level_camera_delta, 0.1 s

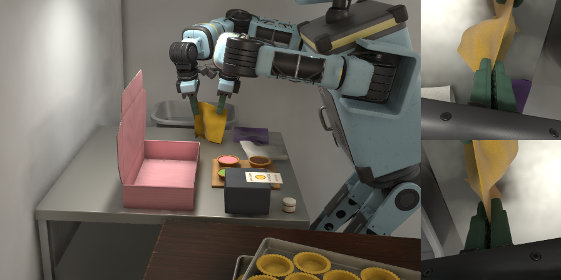R -35 471 1553, 20 97 16, -8 18 -98, 3. L 46 461 1543, -18 97 18, 8 -17 98, 3. Base. Camera 580, 1 35 94, 100 -3 0

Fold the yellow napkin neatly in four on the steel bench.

R501507487504501500497 L502507487504500499502 B500500500
